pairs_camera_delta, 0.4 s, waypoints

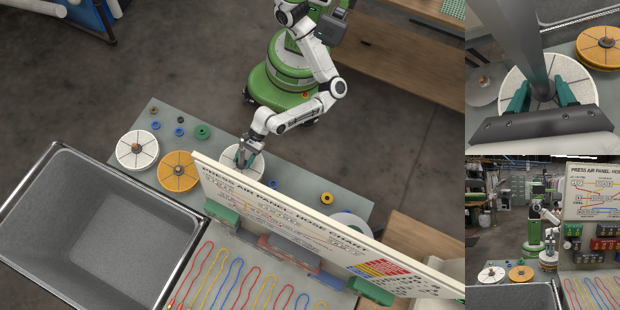R 39 34 1488, -43 84 33, -83 -51 22, 49. Base. Camera 1548, -1 -37 -93

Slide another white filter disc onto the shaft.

position x=+0 y=+0 z=+0 grip=+13 | base forward=+0 left=+0 turn_left=+0.0
